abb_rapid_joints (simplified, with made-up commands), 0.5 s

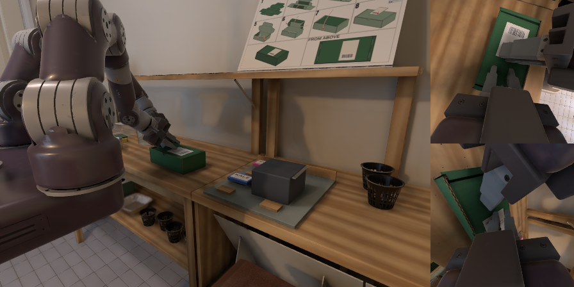R joints -49 29 45 72 86 -37 -136, 503 121 881, 76 -3 -64, 64 -3 76, 13. L joints 15 32 35 75 49 54 -136, 506 170 877, 10 -60 -79, -99 -10 -5, 25. Torso joints 661. Base. Camera -79 -604 1134, 72 64 -27, 66 -75 -3
T_ROB_R: MoveAbsJ [-49.3,29.2,45.1,72.4,86.1,-37.0,-135.8], v10, fine, tool0;
T_ROB_R: g_MoveTo 13.4;
T_ROB_L: MoveAbsJ [15.2,32.3,35.2,74.6,48.9,54.1,-136.0], v10, fine, tool0;
T_ROB_L: g_MoveTo 24.9;
Set_torso [660.9];
Set_base [0.0,0.0,0.0];

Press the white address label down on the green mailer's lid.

T_ROB_R: MoveAbsJ [-52.3,14.8,49.8,82.8,88.0,-38.5,-135.0], v150, fine, tool0;
T_ROB_R: g_MoveTo 14.2;
T_ROB_L: MoveAbsJ [15.3,31.8,33.2,76.5,48.2,54.3,-135.3], v30, fine, tool0;
T_ROB_L: g_MoveTo 25.0;
Set_torso [662.9];
Set_base [0.0,0.1,0.0];
